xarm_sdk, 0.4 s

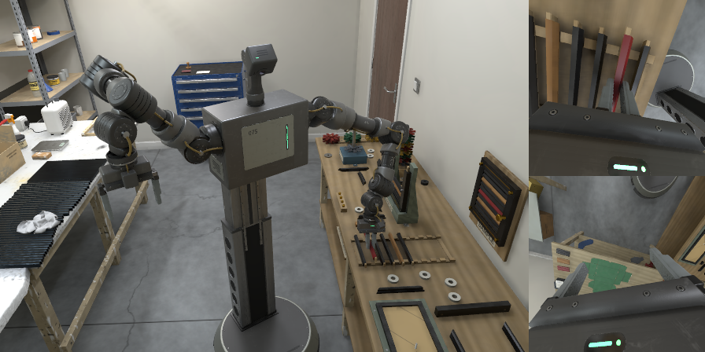R 378 -537 1450, 0 0 -100, 0 100 0, 110. L 295 396 838, 19 -10 -98, -50 -87 -1, 13. Base. Camera 1284 -655 2001, -76 42 -49, 50 86 -5
right.set_servo_cartesian([378.4, -537.1, 1450.3, 180.0, 0.0, -180.0])
right.set_gripper_position(850)
left.set_servo_cartesian([295.4, 395.5, 837.8, -179.7, -12.6, -29.9])
left.set_gripper_position(103)
base.move(0.0, 0.0, 0.0)

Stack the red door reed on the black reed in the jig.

right.set_servo_cartesian([378.5, -537.1, 1450.3, 180.0, 0.0, -180.0])
left.set_servo_cartesian([295.2, 395.6, 845.0, -179.8, -12.6, -29.8])
left.set_gripper_position(2)
